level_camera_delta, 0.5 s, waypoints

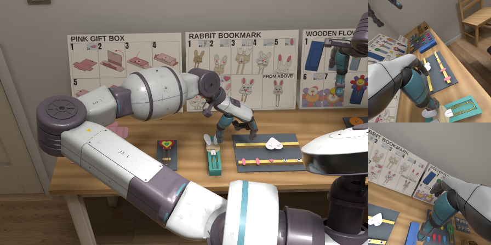R 461 757 1014, 0 100 0, 17 0 99, 119, tips 21 -14 152, 30 130 154, 6 130 155. L 164 968 967, 0 100 -1, -100 0 -10, 57, tips 22 -5 154, 22 -111 155, 9 -54 93. Base. Camera 1049, -1 68 73, 100 1 0

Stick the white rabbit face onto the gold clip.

R500500500 L564502508500503500473t500483500i500520500m500500499 B500500500
